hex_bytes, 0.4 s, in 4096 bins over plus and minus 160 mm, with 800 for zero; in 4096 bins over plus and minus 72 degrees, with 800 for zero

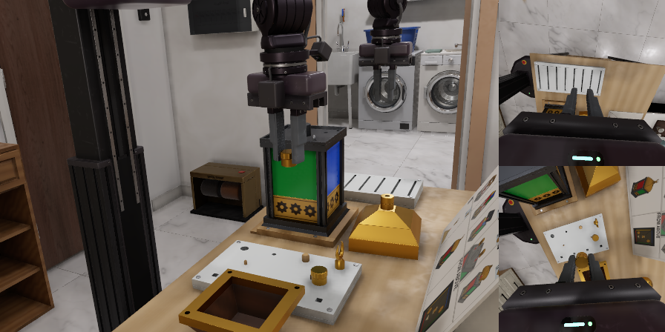R 48 183 649, 1 100 0, 76 0 -65, 24. L 309 169 1053, 0 100 0, 88 0 -47, 18. Base. Camera 376, -2 29 96, 100 6 0

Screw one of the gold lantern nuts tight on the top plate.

B0062667B7FE80462FFFE7FB7FF7FE800800800D69800800800
